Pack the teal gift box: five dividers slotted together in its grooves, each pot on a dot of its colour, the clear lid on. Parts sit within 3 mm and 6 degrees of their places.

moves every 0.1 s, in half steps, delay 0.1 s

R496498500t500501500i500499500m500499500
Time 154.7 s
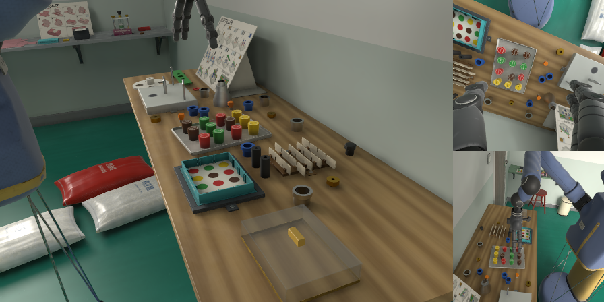C526 R476541525500600500440500580152t500408677i515590678m485590678e500431420

R504504492500492500500t500505500i500495500m500495500
R517512479500482500500
R534526458502472500500t500504500i500496500m500496500
R549538436502468502500t500504500i500496500m500496500e532524434
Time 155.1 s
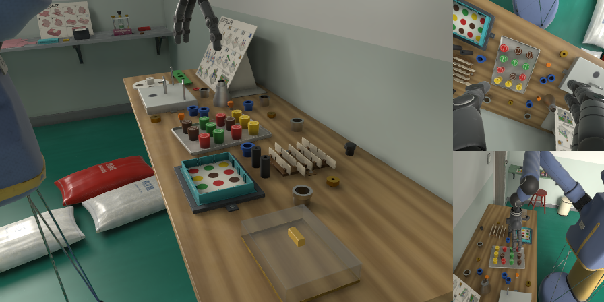C526 R479543522500600500433499574150t500413677i515585678m485585678e502432418

R560546427502466502500i500496500m500496500e534528426
R562546425502466500500t500503500i500496500m500496500e532530428
R560548427500466500500t500503499i500496499m500496499e530530429
R560546429500466502500i500496499m500496499e526532431
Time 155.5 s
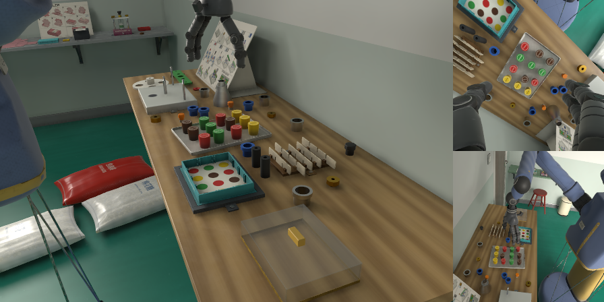C526 R492554506498600502416497555140t500417677i515580679m485580679e509437402

R560546427500464502500t500503500i500496500m500496500e522532429
R560546425500466500500t500503500i500495500m500495500e520532431
R560546425500466500500t500504500i500495500m500495500e517532435
R562546427500466500500t500504500i500495500m500495500e515532437
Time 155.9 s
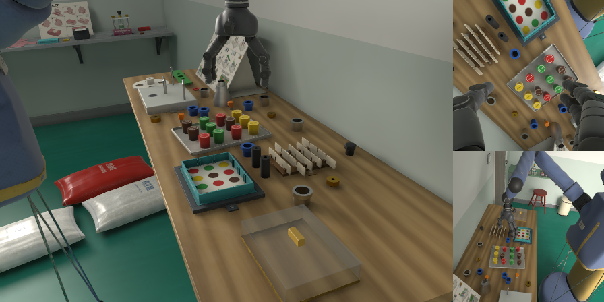C526 R506565490496600501405496531130t500421677i515574678m485574678e513444387

R562546429500466500500t500504500i500495500m500495500e513532441
R562546429500466500500t500503500i500495500m500495500e521554437
R560546427500466500500t500503500i500495500m500495500e523564435
R560550425500466502500t500504500i500495500m500495500
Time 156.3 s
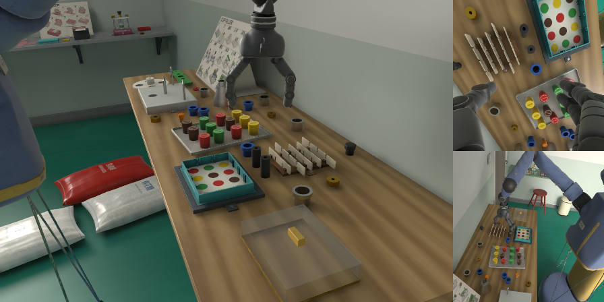C526 R520576474494600501400494505119t500426677i515568678m485568678e517452372

R560552429498466500500t500504500i500495500m500495500
R558556433498464500500t500504500i500495500m500495500
R543552448498466500500t500504500i500495500m500495500e516554467
R526542467500470500500t500504500i500495500m500495500e515552479
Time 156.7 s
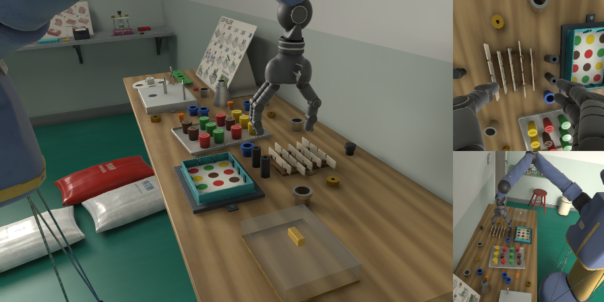C526 R534588459493600499403493479109t500431677i515562678m485562678e520462361

R511528483500480500500t500505500i500495500m500495500e508528492
Rt500505500i500495500m500495500e504510502
Rt500505500i500495500m500495500
Rt500504500i500495500m500495500
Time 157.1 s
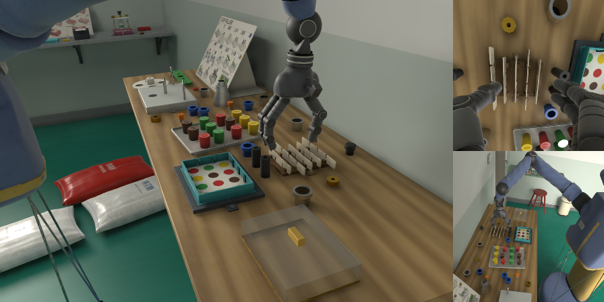C526 R537593456492600498406492467097t500437677i515556678m485556678e522468358

Rt500504500i500495500m500495500
Rt500504500i500495500m500495500
Rt500505500i500495500m500495500
R496494502t500504500i500495500m500495500
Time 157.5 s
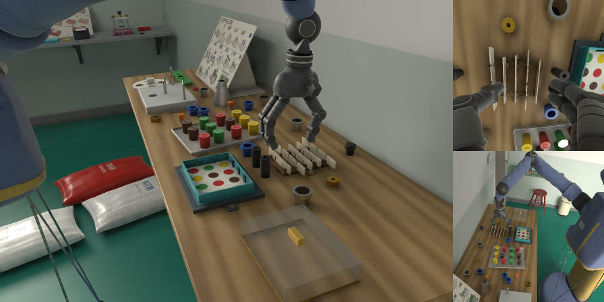C526 R537593456493600498406492468087t500441677i515551678m485551678e522468358

Rt500504500i500495500m500495500
Rt500505500i500495500m500495500
Rt500505500i500495500m500495500
Rt500505500i500495500m500495500
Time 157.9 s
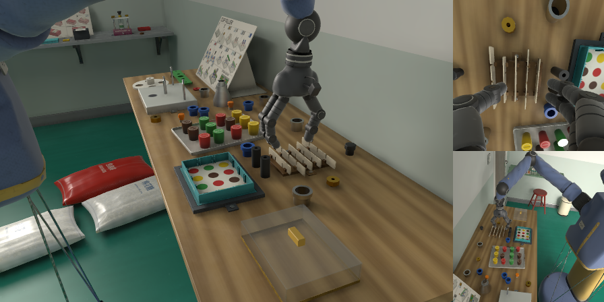C526 R536593456493600498406492468075t500447677i515545678m485545678e522468358

Rt500505500i500495500m500495500
Rt500505500i500495500m500495500
Rt500505500i500495500m500495500
Rt500505500i500495500m500495500
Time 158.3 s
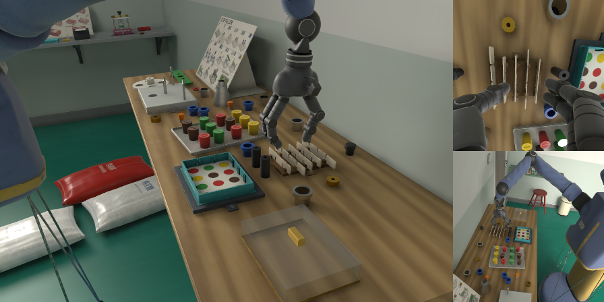C526 R536593456493600498406492468062t500454677i515538678m485538678e522468358

Rt500505500i500495500m500495500e504500504
Rt500505500i500495500m500495500e506498504
Rt500505500i500495500m500495500e506496504
R496500500t500505500i500495500m500495500e506496504
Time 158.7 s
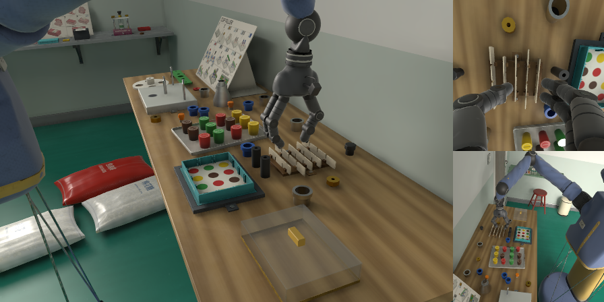C526 R536593456493600498406492468052t500459677i515533678m485533678e522467359

Rt500505500i500495500m500495500e506494504
Rt500505500i500495500m500495500e506492504
Rt500505500i500495500m500495500e508492506
Rt500505500i500495500m500495500e510490507
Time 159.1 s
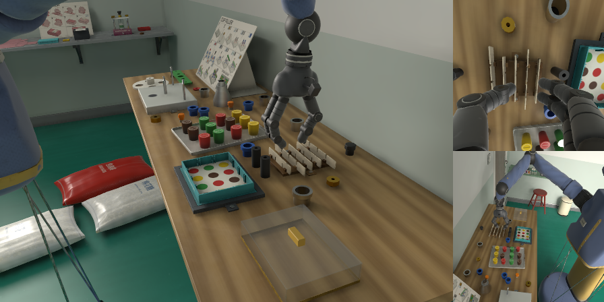C526 R536593456493600498406492468040t500465677i515527678m485527678e523465359

Rt500505500i500495500m500495500e508488506
Rt500505500i500495500m500495500e508488506
Rt500505500i500495500m500495500e508486506
Rt500505500i500495500m500495500e510484509
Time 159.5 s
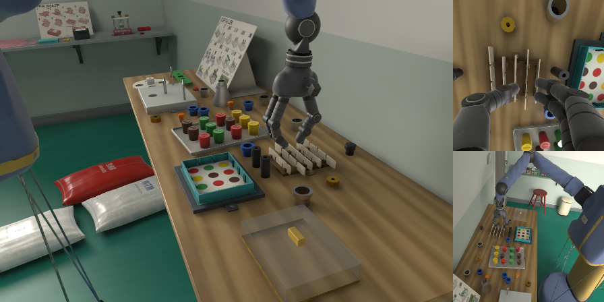C526 R536593456493600498406492468028t500471677i515521678m485521678e524461361

Rt500505500i500495500m500495500e510486509
Rt500505500i500495500m500495500e510486509
Rt500505500i500495500m500495500e509484511
Rt500505500e509484511
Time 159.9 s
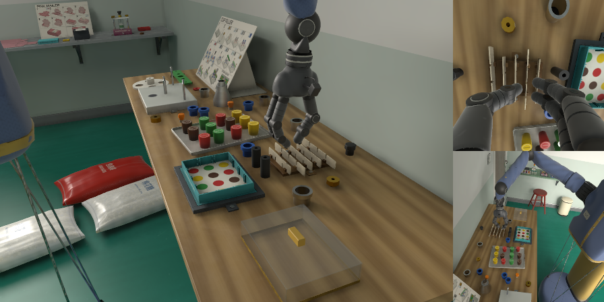C526 R536593456493600497406492468016t500477677i515516678m485516678e526457363

Rt500505500e509484511
Rt500505500e509484511
Rt500501500e507482510
Rt500505498i500495499m500495499e507486510
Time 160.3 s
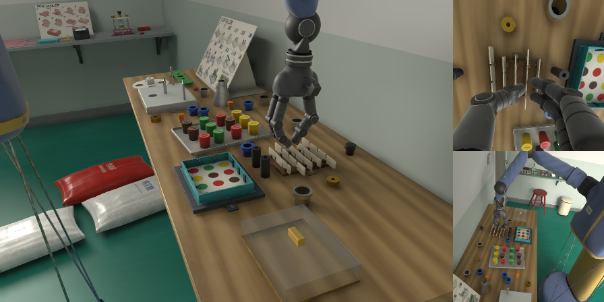C526 R536593456493600497406492468007t500483677i515513678m485513678e528452365

Rt500501500i500499500m500499500e507486510
Rt500506498i500497499m500497499e507484512
Rt500500501i500502501m500502501e507486512
R498496502t500500501e507486512
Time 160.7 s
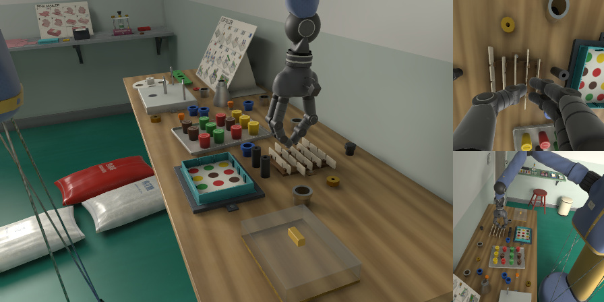C526 R536593456493600497406492468001t500487675i515510677m485510677e529447368

Re507486512
Ri500501500m500501500e505484512
Re505488510
Re505488510
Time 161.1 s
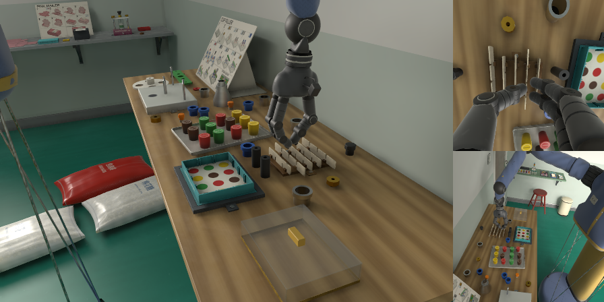C526 R536593456493600497406492468004t500486677i515512678m485512678e531443371

Re505486512
Re503490510
Re504492508
Re504494508
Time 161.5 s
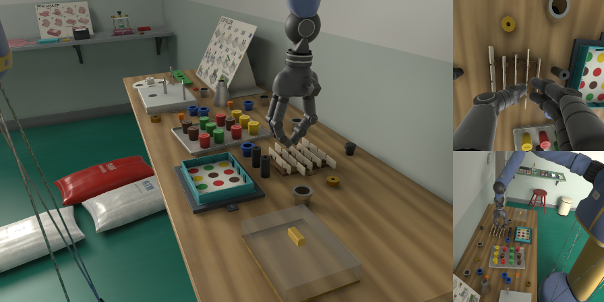C526 R536593456493600497406492468004t500486677i515512678m485512678e532439373

Re504492508
R496496500
Re502496506
hold
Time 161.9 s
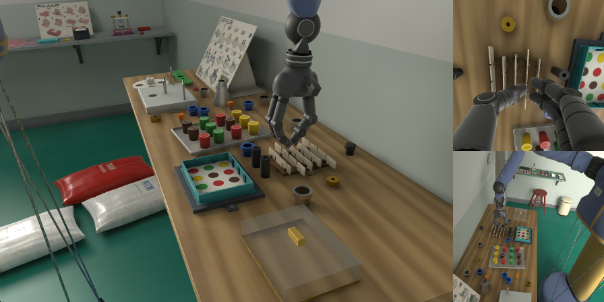C526 R536593456493600498406492468004t500486677i515512678m485512678e532437375

Re502496508
R496498500
R498494502
hold
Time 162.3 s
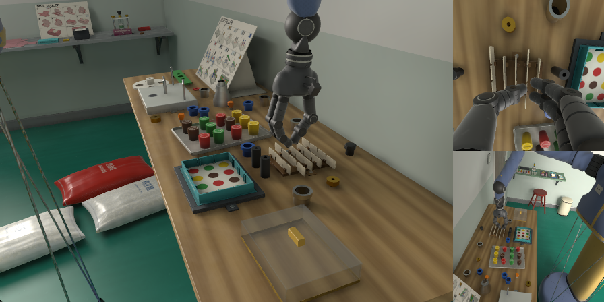C526 R536593456493600498406492468004t500486677i515512678m485512678e532436376

hold
hold
R500516494500498500500e502524496
R505534488e501552486
R503534490e499554488
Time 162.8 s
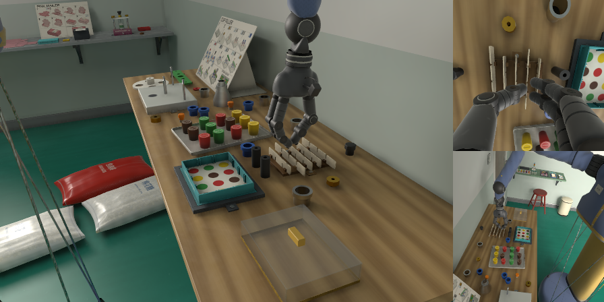C526 R537594456493600498406492467004t500486677i515512678m485512678e532437375

R498524496
R498514502500500498500e500532496
R496518502e500542496
R496516500e498538492
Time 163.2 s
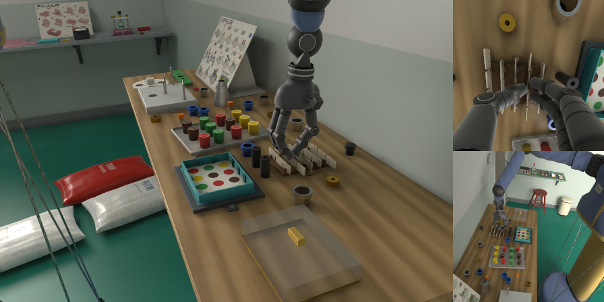C526 R537601454493600497406492467004t500486677i515512678m485512678e532446373

R498506500e498526492
hold
hold
Rt500504500i500496500m500496500
